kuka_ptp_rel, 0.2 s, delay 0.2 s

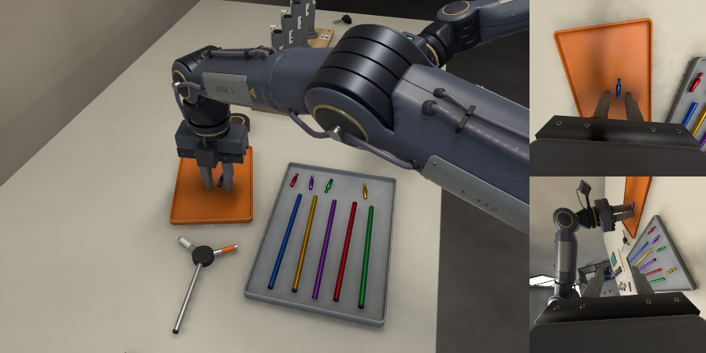R joints 18 74 47 76 11 40 -7, 558 104 157, -3 95 -31, -5 -31 -95, 50. L joints 15 73 6 35 -25 68 -51, 675 331 17, 4 -4 -100, -72 -70 0, 26. Torso joints 531. Camera 120 604 572, 62 -42 -66, -57 -82 -2

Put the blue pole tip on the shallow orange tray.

L: PTP_REL {A1 -0.86, A2 -3.97, A3 0.00, A4 2.59, A5 0.29, A6 1.64, A7 0.60}
